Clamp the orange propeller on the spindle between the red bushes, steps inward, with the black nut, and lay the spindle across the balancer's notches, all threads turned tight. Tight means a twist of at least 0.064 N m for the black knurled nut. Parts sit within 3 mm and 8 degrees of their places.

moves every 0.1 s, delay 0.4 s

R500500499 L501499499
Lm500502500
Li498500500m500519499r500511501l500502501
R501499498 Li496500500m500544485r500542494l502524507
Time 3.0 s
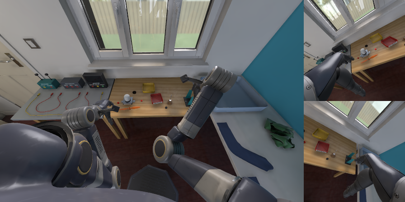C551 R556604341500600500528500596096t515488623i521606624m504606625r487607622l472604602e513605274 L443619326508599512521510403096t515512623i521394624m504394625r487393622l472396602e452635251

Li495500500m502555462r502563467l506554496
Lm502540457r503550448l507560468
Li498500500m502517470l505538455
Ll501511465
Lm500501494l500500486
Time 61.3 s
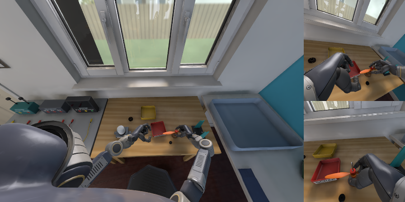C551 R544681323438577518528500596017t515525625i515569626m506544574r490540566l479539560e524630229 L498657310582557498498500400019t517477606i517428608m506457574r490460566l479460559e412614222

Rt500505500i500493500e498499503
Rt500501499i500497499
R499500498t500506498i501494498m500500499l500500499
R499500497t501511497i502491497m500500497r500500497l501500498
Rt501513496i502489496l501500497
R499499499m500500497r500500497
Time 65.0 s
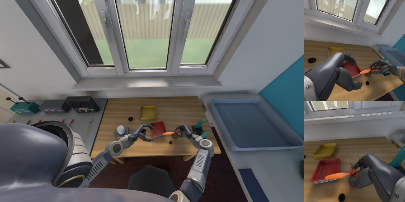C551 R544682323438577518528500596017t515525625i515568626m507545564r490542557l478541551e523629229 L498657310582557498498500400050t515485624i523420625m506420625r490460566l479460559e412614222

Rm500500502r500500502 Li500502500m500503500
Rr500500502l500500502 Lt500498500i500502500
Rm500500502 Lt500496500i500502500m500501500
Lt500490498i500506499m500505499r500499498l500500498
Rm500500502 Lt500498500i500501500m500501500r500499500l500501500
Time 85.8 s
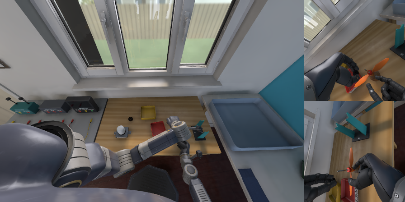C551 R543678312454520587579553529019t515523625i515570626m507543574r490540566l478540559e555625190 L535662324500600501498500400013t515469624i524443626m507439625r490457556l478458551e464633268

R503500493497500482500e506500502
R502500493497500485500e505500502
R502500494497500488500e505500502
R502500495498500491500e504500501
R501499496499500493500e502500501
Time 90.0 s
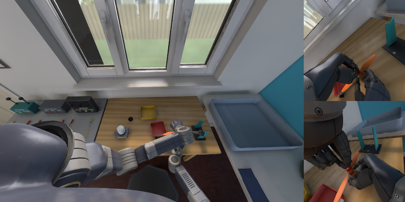C551 R543687322477553581596500527019t515523625i515570626m507543574r490540566l478540559e556632208 L543675323500600500497500400000t515457622i523449625m506449622r490457556l478458551e468632270

Lt500504500m500497500r500500502l500500502
Lr500500502
Lr500500502l500500502
Lr500500502
L500499500
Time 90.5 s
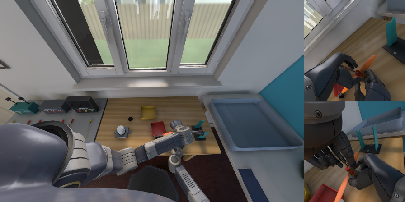C551 R543687322477553581596500527019t515523625i515570626m507543574r490540566l478540559e556632207 L543675323500600500498500400032t515477625i524430625m506429626r490459563l478460557e468632270

Ll501501501
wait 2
L499497499
L499489499
L498480499
L496472499500502500500
L490468497500506499500
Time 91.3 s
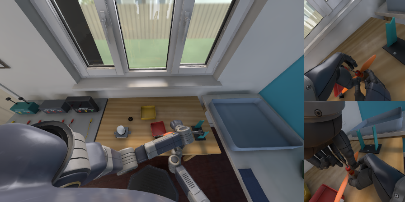C551 R543687322477553581596500527019t515523625i515570626m507543574r490540566l478540559e556632207 L543675324500600500498500400032t515477624i524430625m506430625r490459566l479461560e468632270

L477470494501515496500
L466476491502523496500
L461483489503527498500
L461489489504528501500
R500500499 L463495489505527505500
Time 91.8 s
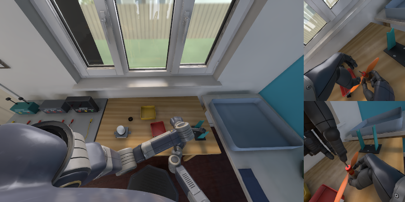C551 R543687322476553581596500527019t515523625i515570626m507543574r490540566l478540559e556632207 L538661322503600501486501401032t515477624i524430625m507430625r490459566l479461560e462633267

L465501489506526508500
L467506489507525511500
L468510489509523512500
L471514489510522513500
L474515490511519513500
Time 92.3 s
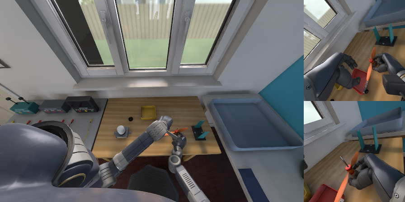C551 R543687322477553581596500528019t515523625i515570626m507543574r490540566l478540559e556632207 L519656317501600507440506420032t515477624i524430625m507430625r490459566l479461560e443634251

L481512492509514510500
L488508494506510506500
L494504498503505503500
L498501499
hold
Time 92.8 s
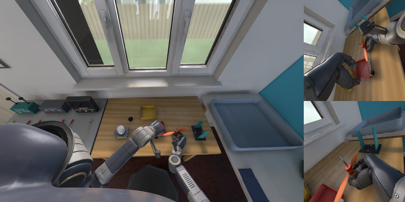C551 R543687322477553581596500527019t515523625i515570626m507543574r490540566l478540559e557632208 L503662314485595527414501448032t515477624i524430625m506430625r490459566l479461560e431630239

hold
hold
hold
L501500499
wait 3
Lt500502501i500497501m500501499
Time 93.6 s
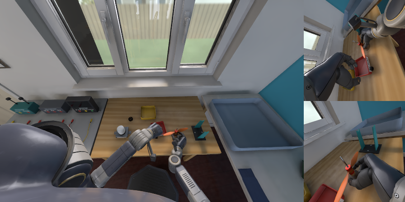C551 R543687322477553581596500527019t515523625i515570626m507543574r490540566l478540559e557632208 L502663313484594530412500452032t515477624i524430625m506430625r490459566l479461560e429629237

Lt499510502i498487503m499512492
Lt500523501i496475501m499524474
Lt500529499i494473498m499523460
Lt501524497i494479496m501512466
Lm501504479
hold
Lm500500494
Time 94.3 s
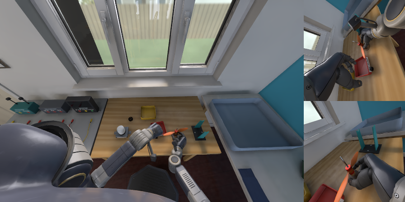C551 R543687322477553581596500527019t515523625i515570626m507543574r490540566l478540559e556632208 L502663313484594530412500452054t515498626i520405627m505454598r490459566l479461560e429629237

Lt500499500i499501500
L501502497501502500500t500491501i499510501
L502507496503506501500t500485501i500511501
L502511495506509502500t500486501i500515501
L502514494507511502500t500488500i500513500
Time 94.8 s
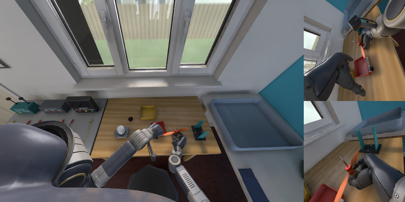C551 R543687322477553581596500527019t515523625i515570626m507543574r490540566l478540559e556632208 L502663313484594530412500452070t515511623i516395624m506456575r490459566l479461560e429629237

L503515493507512502500t500488500i500513500
L503515493508512502500t500487500i500512500
L503515494508512502500t500489500i500512500
L502515494507512502500t500491500i500512500
L502515494507512502500t500491500i500505500
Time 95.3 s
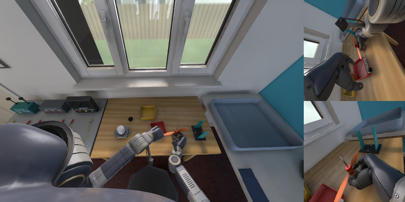C551 R543687322477553581596500527019t515523625i515570626m507543574r490540566l478540559e557632208 L504669311487590542405502467039t515491625i515417625m506456575r490459566l479461560e425627235

L503515494507511502500t500496500i500505500
L503515496506510501500t500496500
L502514497505508501500t500498499
L501513498504506501500t500499500
L500513500503504501500t500496499i500504499
